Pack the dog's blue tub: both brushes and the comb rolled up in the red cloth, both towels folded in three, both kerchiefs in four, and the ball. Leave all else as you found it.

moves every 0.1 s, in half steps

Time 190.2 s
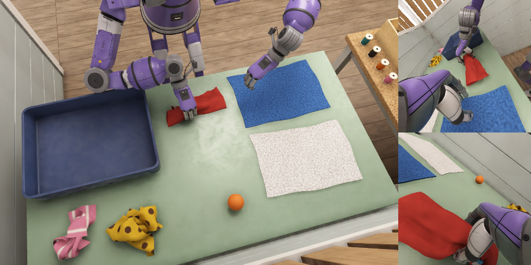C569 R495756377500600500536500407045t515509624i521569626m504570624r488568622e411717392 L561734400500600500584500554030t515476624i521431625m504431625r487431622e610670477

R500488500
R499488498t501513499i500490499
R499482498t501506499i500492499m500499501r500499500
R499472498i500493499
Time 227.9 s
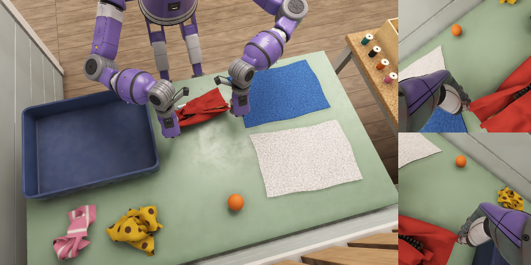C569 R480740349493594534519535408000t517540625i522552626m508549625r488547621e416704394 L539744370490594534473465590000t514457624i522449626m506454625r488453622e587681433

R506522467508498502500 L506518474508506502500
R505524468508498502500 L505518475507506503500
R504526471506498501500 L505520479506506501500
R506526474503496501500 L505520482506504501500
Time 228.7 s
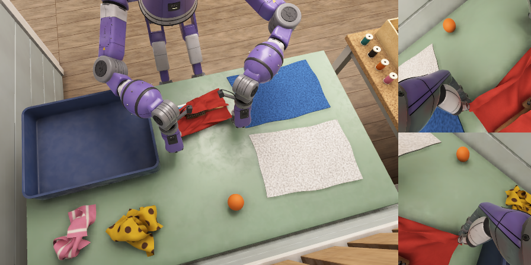C569 R481747340490591541521542412000t517540625i522552626m508549625r488547621e425703391 L541749364490590541479457588000t514457624i522449626m506454625r488453622e582684428

hold
hold
hold
R500504493 L503502491
R502508484 L505504479497500499500
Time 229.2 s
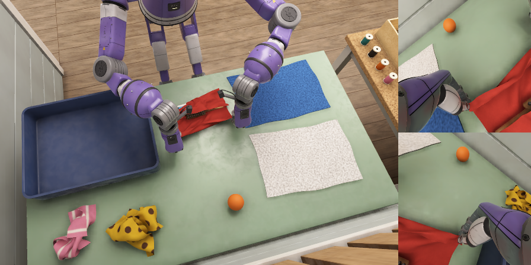C569 R481747340490591541521542412000t517540625i522552626m508549625r488547621e425703391 L541750363490591541479458588000t514457624i522449626m506454625r488453622e581684428

R503510483499500498500 L505506475
R503510483496500498500 L506508474497500499500
R500512483494500499500 L508508476496500498500
R500512483494500499500 L506508477494500499500
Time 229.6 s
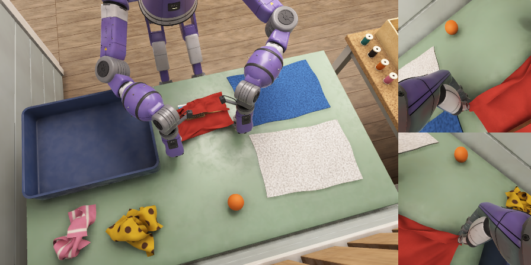C569 R482750336491592539521540411000t517540625i522552626m508549625r488547621e427703391 L542751357491592539479460589000t514457624i522449626m506454625r488453622e578685426

R502512484492500498500 L507508478492500498500
R502512484489500498500 L507510478489500498500
R502514484482500495500e482506505 L507510478482500495500
R500514486477500494500 L507510481476500492500
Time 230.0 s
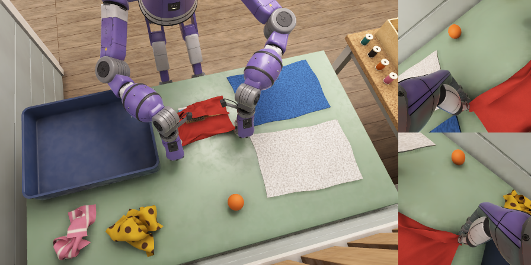C569 R482753332493595530522531408000t517540625i522552626m508549625r488547621e426704392 L544753352493595531478468592000t514457624i522449626m506454625r488453622e578686426

R497514488474500494500 L504508485471500493500e517502515
R497512492474500494500 L504508488472500495500
R499506496482500495500 L503506493483500497500
R501502497 L502504499494500499500
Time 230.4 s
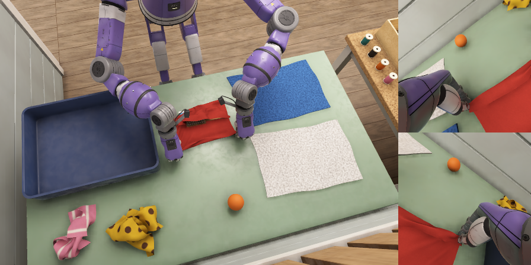C569 R482755329497599514523514404000t517540625i522552626m508549625r488547621e420708395 L545755349497599514477486596000t514457624i522449626m506454625r488453622e581687428

hold
hold
R499500503489500498500 L501500502489500498500i497522489
R498500504478500496500t502527487i498486493m497495496r499504501 L499500503477500494500t504477489i498514494m499503497r499496500
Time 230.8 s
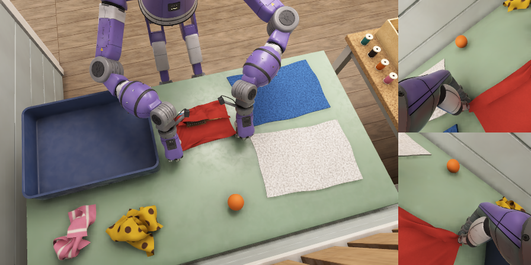C569 R482755329498599510523510403000t517540625i522552626m508549625r488547621e419709395 L545755349497599510477489597000t514457624i522449626m506454625r488453622e582688430

R497500507474500494500t499506496i499501498m497505499r499512501 L499500506474500494500t502498497i499499498m499491500r500492500
R501500504474500494500t498491499i500511499m498514500r500515500 L499500506475500495500t501512501i499488500m499484501r499481502
R501502502485500496500t499487500i500512500m498516501r501510500 L499500503485500496500t502516501i499484500m500487501r500486500
R500502500t499486501i500511501r501507500 Lt501516502i500488500m500489501
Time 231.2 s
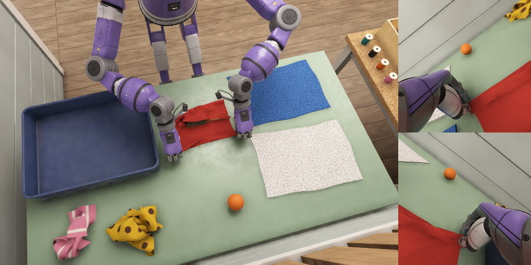C569 R482755329502600493523493403012t515534624i521561625m505561625r487561622e413712399 L545755349502600494477507597011t515466624i521439626m504441625r487437623e585690434

Rt500494500i500504500m499504500r500504500 L500500500500500500500t500506501i500496500
R498500501500500500500t500499500 Lt500501500i500501500
Rt500501500m500499500
R500500500 Lt500499500
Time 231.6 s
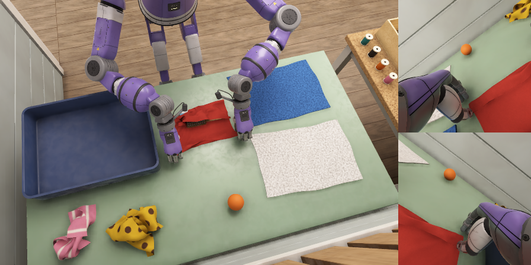C569 R482755329502600493523493403022t515528624i521565625m504565625r487565622e413712400 L545755349502600493477507597022t515472624i521435626m504435626r487435622e585690434

hold
hold
hold
hold
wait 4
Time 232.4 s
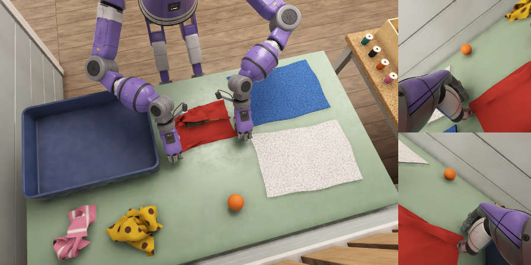C569 R482755329502600493523493403021t515528624i521565625m504565625r487565622e413712400 L545755349502600493477507597021t515471625i521435626m504435626r487435622e585690434

hold
hold
R506502491 L499502488
R511502481 L499504477
R511502473 L503504472
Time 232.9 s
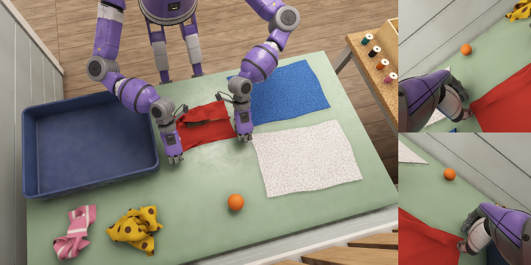C569 R483755327502600493523493403021t515528624i521565625m504565625r487565622e415712399 L545756347502600494477507597021t515471625i521435626m504435626r487435622e583691432

R510500472 L504500471
R508500473 L506498469
R509500470 L506498469e486492483
R506498469 L507498471
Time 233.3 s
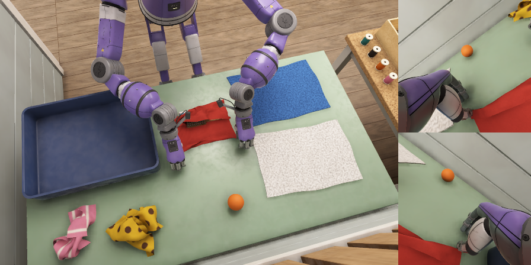C569 R485755321502600493523493403021t515528624i521565625m504565625r487565622e420711396 L546756340502600494477506597021t515471625i521435626m504435626r487435622e580690429

R506494474 L506496474
R505484482 L504486481
R503478491 L502476489
R501484497 L502482496
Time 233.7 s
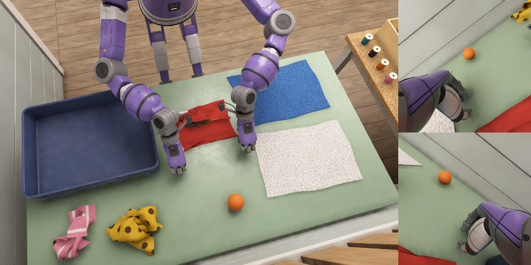C569 R486753317502600493523493403021t515528624i521565625m504565625r487565622e423709394 L547754336502600494477506597021t515471625i521435626m504435626r487435622e578689427

R501492497
hold
R500500500
R499498506 L499498503
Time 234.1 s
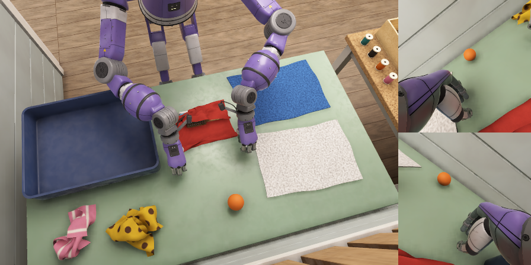C569 R486752316502600493523493403021t515528624i521565625m504565625r487565622e423708394 L547752336502600494477507597021t515471625i521435626m504435626r487435622e578688427

R495486525503494501500 L496486519503506501500
R491472544504488502500e459490504 L494472533506512501500
R490466553506484501500 L491466540506516501500
R489464556507484503500 L490466543506516501500
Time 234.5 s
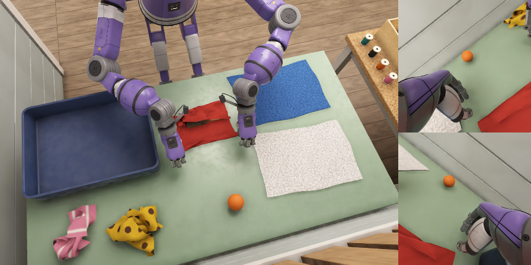C569 R484747325502600495530495405021t515528624i521565625m504565625r487565622e416707395 L546747342501600496484504599021t515471625i521435626m504435626r487435622e583685430

R489468556507484503500 L491466540506516501500
R490468553507486503500 L491468537506514501500e522472519
R494480533506490501500 L494480523506508501500e512482511
R498494511 Le504494502
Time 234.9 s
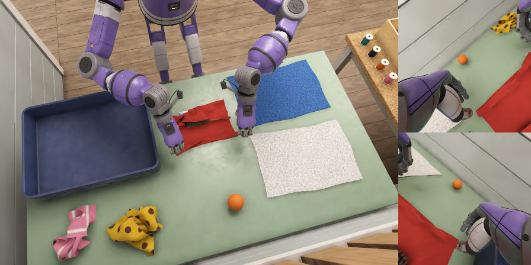C569 R483740335500600499539499408021t515528624i521565625m504565625r487565622e409705397 L544740349500600499494501600021t515471625i521435626m504435626r487435622e588681434

L500502500
hold
hold
hold
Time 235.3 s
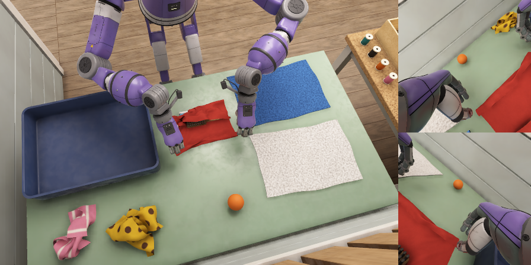C569 R482740335500600500540500408021t515528624i521565625m504565625r487565622e409705397 L544741350500600500494500600021t515471625i521435626m504435626r487435622e588681434

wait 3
L501500497
hold
L500500500
hold
hold
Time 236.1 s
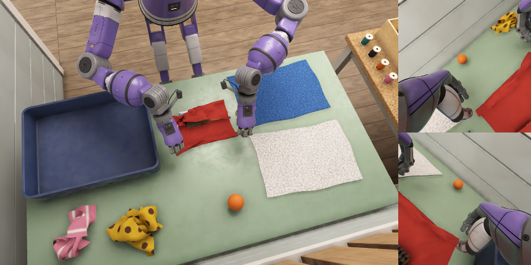C569 R482741335500600500540500408021t515528624i521565625m504565625r487565622e409705397 L544741349500600500494500600021t515471625i521435626m504435626r487435622e588681434

R507502532500502500500t500494500i500506500m500506500r500506500 L500502517500510500500
R513506561500504500500 L500502536500520500500
R514506575500506500500 L501502545500524500500
R516506574 L500502543500524500500
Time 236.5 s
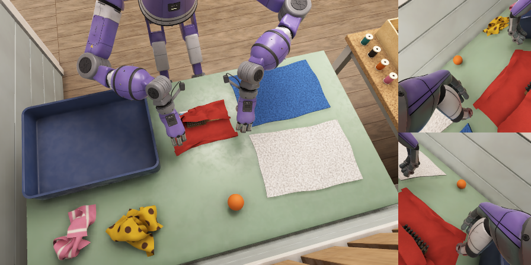C569 R485741345501600499537499407032t515523624i521570625m504570625r487571622e407708399 L544741355500600500506500600021t515471625i521435626m504435626r487435622e592680439

R516508574501504502500 L499504542500524500500
R516508574501504502500e502512511 L499502542501522502500
R517506575502504499500e504512509 L500502543501522502500
R516506574502506499500 L502502542500524500500
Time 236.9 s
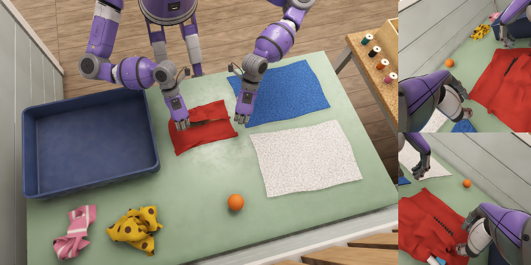C569 R488743362501600499534499406033t515523624i521571625m504571625r487571622e407712402 L544741365500600500523500597021t515471625i521435626m504435626r487435622e596679446

R515506572501506502500 L500504543500524500500
R514506568 L500502539501520502500
R508504540 L500502524503512501500
R503502515
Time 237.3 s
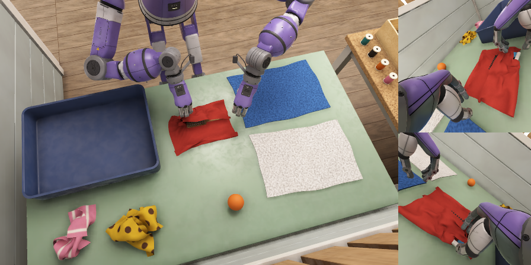C569 R491744375500600499532499405033t515523624i521571625m504571625r487571622e410716404 L544742373500600500537500593021t515471625i521435626m504435626r487435622e599679452

hold
L501500497500500500500
hold
L500500500
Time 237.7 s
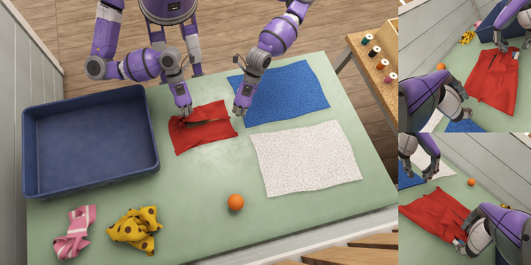C569 R491744375500600500532500405033t515523624i521571625m504571625r487571622e410716404 L544742372500600500537500593021t515471625i521435626m504435626r487435622e599679452

R499500498500502500500 L498502504
R491506494500510500500 L483508518500508500500
R483514492500520500500 L469516536500514500500e503502508
R477518491500522500500 L461520543500516500500e503504508
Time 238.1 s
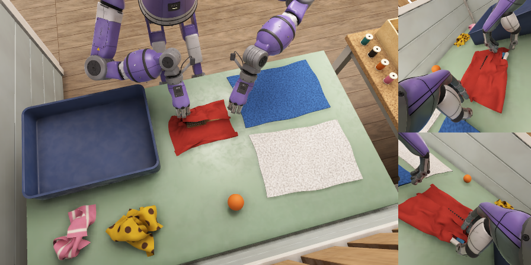C569 R489746374500600500522500403033t515523624i521571625m504571625r487571622e410717405 L540744378500600500543500590021t515471625i521435626m504435626r487435622e600679453

R477518491500522500500 L461522543500518500500e502508506
R480520492500520500500 L465526538500516500500e501512504
R486522493500516500500 L474528530500512500500
R492522496 L485528517
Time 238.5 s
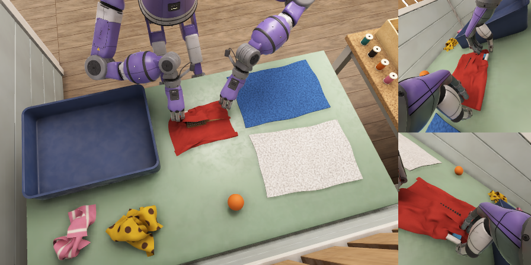C569 R485750372500600500509500400033t515523624i521571625m504571625r487571622e409719407 L533750385501600500553500585021t515471625i521435626m504435626r487435622e600682454

R497518499 L494524506
R500516500 L497520502
R500516500 L498518501
R500516500 L500520500
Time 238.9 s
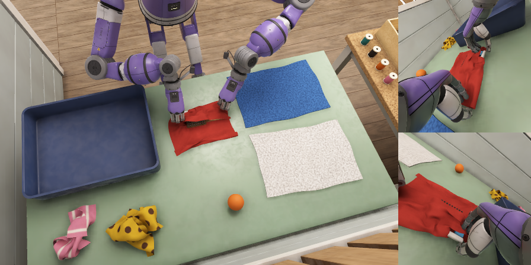C569 R485754372500600500509500400033t515523624i521571625m504571625r487571622e408720408 L533755386500600500553500585021t515471625i521435626m504435626r487435622e599684454

R500516500 L500520500
L500512500
hold
hold
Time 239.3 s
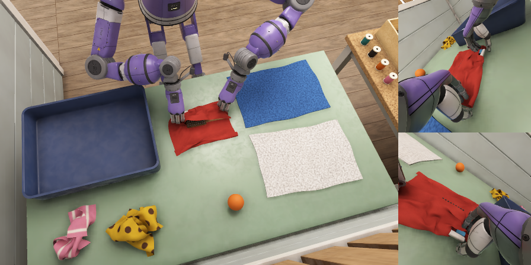C569 R485755372500600500509500400033t515523624i521571625m504571625r487571622e408721409 L532756385500600500553500585021t515471625i521436626m504436625r487435622e599685454

Lm499499500
L501504502
Rt500505500i500496500m500495500r500495500
hold
R501502497t500505500i500496500m500495500r500495500
Rt500504500i500496500m500495500r500495500 Li501499500
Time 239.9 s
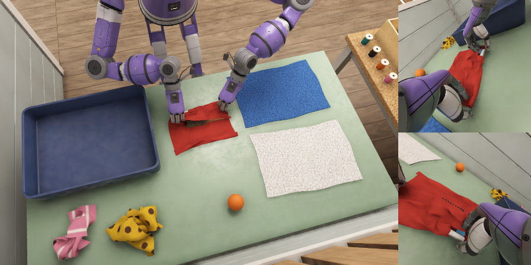C569 R485756372500600500509500400024t515527624i521567625m504566625r487566622e408721409 L532756386500600499553500585021t515471625i521436626m504435625r487435622e599685454

Rt500504500i500496500m500495500r500495500
Rt500504500i500496500m500495500r500495500
Rt500499500i500496500m500494500r500495500 Li500499500
Ri500495500m500494500r500495500
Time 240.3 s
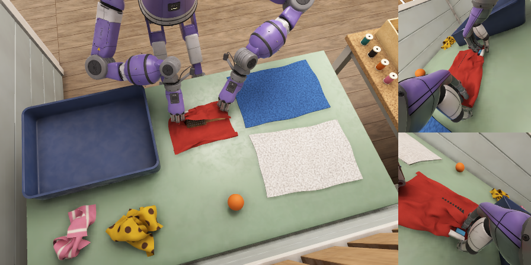C569 R485756372500600500509500400018t515529625i521564626m504560626r487560622e408721409 L532756386500600500553500585021t515471625i521435625m504435625r487435622e599685454

Ri500494500m500494500r500495500 Lm501499501
Ri500494500m500494500r500495500
R500500500i500493499m500493499r500494500
Ri500492499m501493499r500494500 Lm500499500
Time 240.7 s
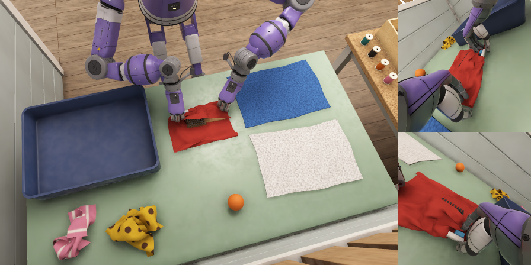C569 R485756372500600500509500400017t515525625i521560626m503555626r487554622e408721409 L532756386500600500553500585021t515471625i521435625m504435625r487435622e599685454

Ri500492499m501493499r500494500
Rt500506499i499496499m500498499
Rt501510498i499496498m500498498
Rt501515497i499494497m500497498
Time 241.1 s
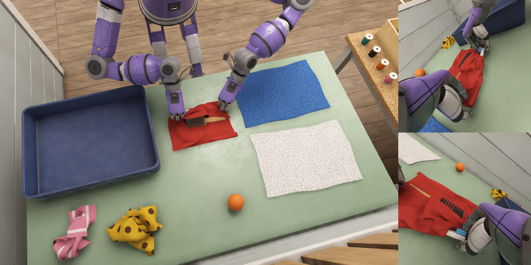C569 R485756372500600500509500400008t515528624i521555625m504549625r487547622e408721409 L532756386500600500553500585021t515471625i521435625m504435625r487435622e599685454

Rt501517496i499492497m500496498
R500500500t501512497i500494498
Rt501507498
Rt500502499i500497499m501499500
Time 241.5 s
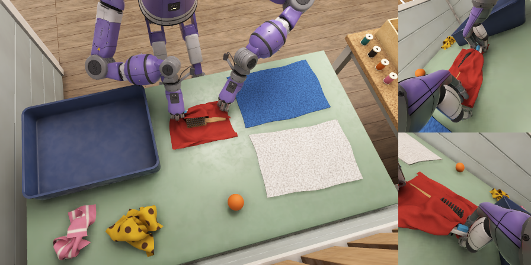C569 R485756372500600500509500400000t516537623i521551624m504547624r487547622e408721409 L532756386500600500553500585021t515471625i521435625m504435625r487435622e599685454

Rt500502500i500498500 Lm499500501
hold
R501500497
Ri499497499m500498500
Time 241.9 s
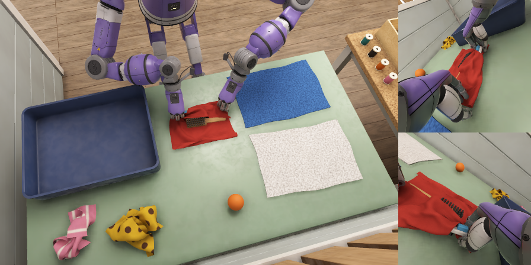C569 R485756372500600500509500400000t516537624i521551625m505547625r487547622e408721409 L532756386500600500553500585021t515471625i521435625m504436625r487435622e599685454

Rt500503499 Li499500501
hold
Rt500504499i500497499
Li500499500m501499500
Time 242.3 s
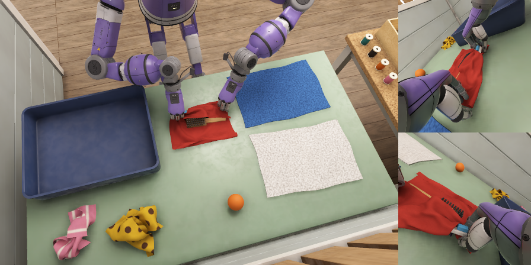C569 R485755372500600500509500400000t516536624i520551625m504546625r487547622e408721409 L532756386500600499553500585020t515471625i520436626m503436626r487435622e599685454

hold
hold
Ri500496499 Li501499500
hold
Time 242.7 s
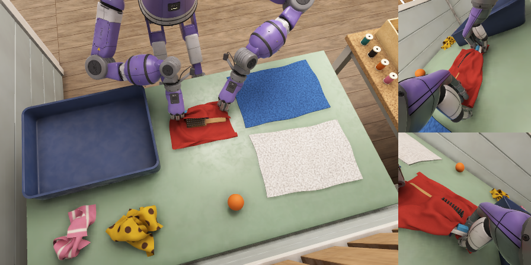C569 R485755372500600500509500400000t516536624i521551625m504546625r487547622e408721409 L532756386500600500553500585021t515471625i521436625m504435625r487435622e599685454

hold
Lm500499501
hold
hold
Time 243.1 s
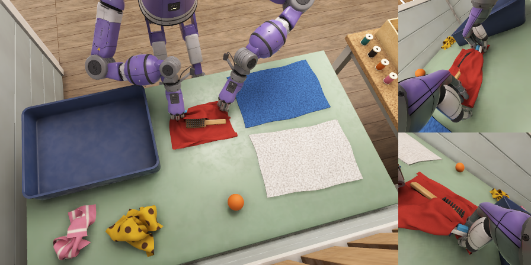C569 R485755372500600500509500400000t516536624i521550625m504546625r487547622e408721409 L532756386500600500553500585021t515471625i521436625m504435625r487435622e599685454

Li500499500m499499500
hold
hold
hold
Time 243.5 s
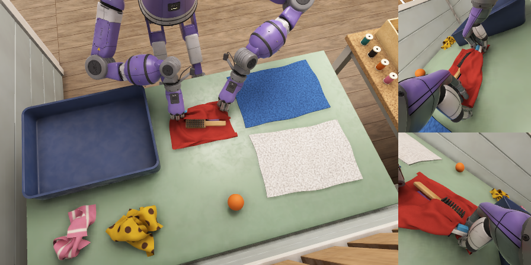C569 R485755372500600500509500400000t516536624i521550625m504546625r487547622e408721409 L532756386500600500553500585021t515471625i521435625m504435625r487435622e599685454

hold
Li500499501
Lm500499501
hold
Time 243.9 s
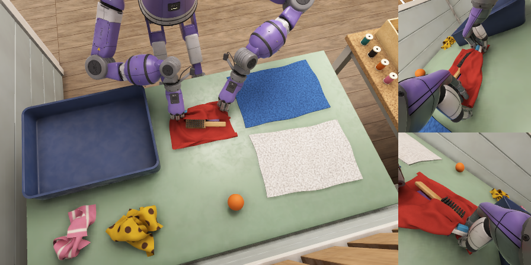C569 R485755372500600500509500400000t516536624i521550625m504546625r487547622e408721409 L532756386500600500553500585021t515471625i521436626m504435625r487435622e599685454

hold
hold
hold
Lm501499500
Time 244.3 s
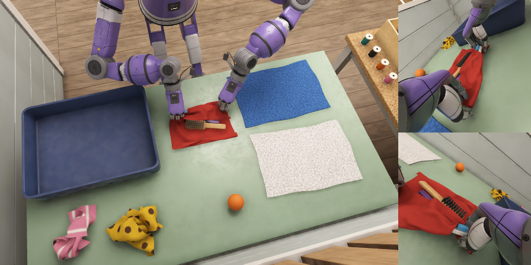C569 R485755372500600500509500400000t516536624i521550625m504546625r487547622e408721409 L532756386500600499553500585021t515471625i521436626m504435626r487435622e599685454

Li500498500
hold
hold
hold
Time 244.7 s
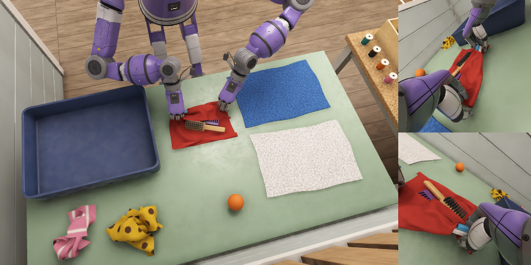C569 R485755372500600500509500400000t516536624i521550625m504546625r487547622e408721409 L532756386500600500553500585021t515471625i521435625m505435625r487435622e599685454

hold
Lm499499500
hold
hold
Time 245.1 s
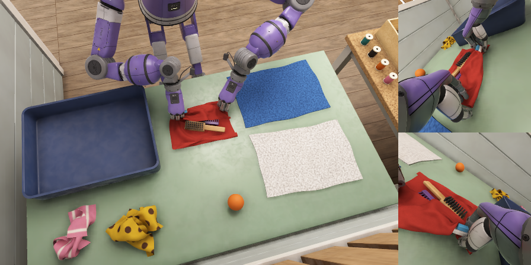C569 R485755372500600500509500400000t516536624i521550625m504546625r487547622e408721409 L532756386500600500553500585021t515471625i521435625m504435625r487435622e599685454

hold
Li500499500m500500501
hold
hold
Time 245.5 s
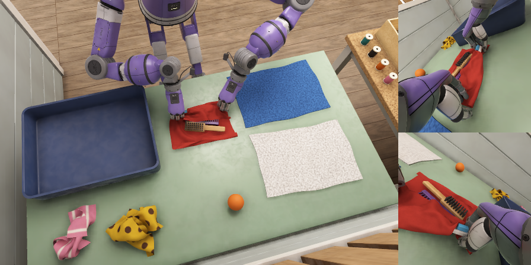C569 R485755372500600500509500400000t516536624i521550625m504546625r487547622e408721409 L532756386500600500553500585021t515471625i521435625m504435625r487435622e599685454

hold
hold
hold
hold
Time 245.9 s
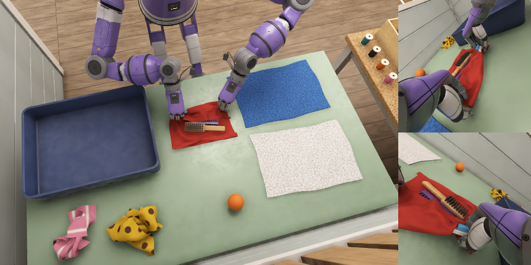C569 R485755372500600500509500400000t516536624i521550625m504546625r487547622e408721409 L532756386500600500553500585021t515471625i521435625m504435625r487435622e599685454

hold
hold
hold
hold
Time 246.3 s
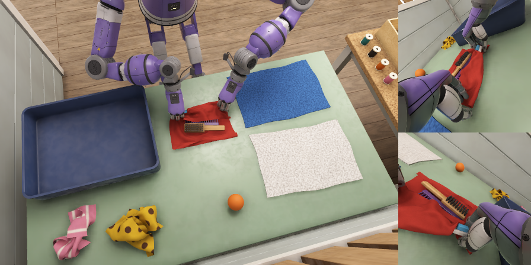C569 R485755372500600500509500400000t516536624i521550625m504546625r487547622e408721409 L532756386500600500553500585021t515471625i521435625m504435625r487435622e599685454

Lm501500500
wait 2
Li500500501
hold
Lm499499501
